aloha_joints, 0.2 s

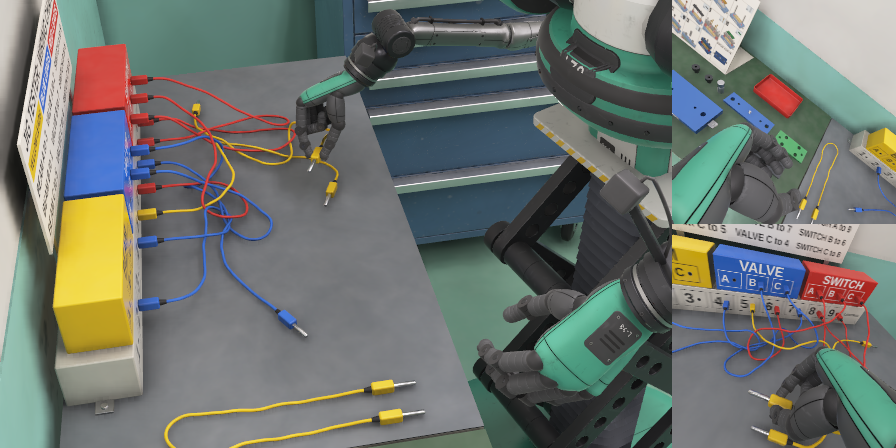R joints -39 14 29 142 24 -60 44, 320 -355 95, 26 30 -92, 75 -66 0, 2, tips 16 36 124, 16 59 125, 7 45 63, -10 43 56, -22 42 51. L joints 53 112 -52 127 119 -35 63, 422 304 318, 14 -81 -57, -81 -42 40, 25, tips 15 -26 124, 21 -67 126, 4 -67 125, -12 -68 122, -27 -69 109. Torso joints 272. Base. Camera 805 795 939, -32 -71 -62, -90 43 -3
[0.925, 1.958, -0.908, 2.213, 2.071, -0.618, 1.105, 0.26, 0.015, -0.026, 0.124, 0.021, -0.067, 0.126, 0.004, -0.067, 0.125, -0.012, -0.068, 0.122, -0.027, -0.069, 0.109, -0.676, 0.241, 0.504, 2.471, 0.417, -1.055, 0.769, 0.02, 0.016, 0.036, 0.124, 0.016, 0.059, 0.125, 0.007, 0.045, 0.063, -0.010, 0.043, 0.056, -0.022, 0.042, 0.051, 0.272, 0.000, 0.000, 0.000]

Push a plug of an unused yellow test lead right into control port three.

[0.926, 1.957, -0.908, 2.211, 2.072, -0.619, 1.104, 0.27, 0.015, -0.026, 0.124, 0.021, -0.066, 0.126, 0.004, -0.067, 0.125, -0.012, -0.068, 0.122, -0.027, -0.070, 0.109, -0.496, 0.231, 0.297, 2.460, 0.161, -1.190, 0.921, 0.00, 0.018, 0.051, 0.119, 0.018, 0.044, 0.120, 0.007, 0.045, 0.063, -0.010, 0.043, 0.056, -0.021, 0.041, 0.051, 0.271, 0.000, 0.000, 0.000]
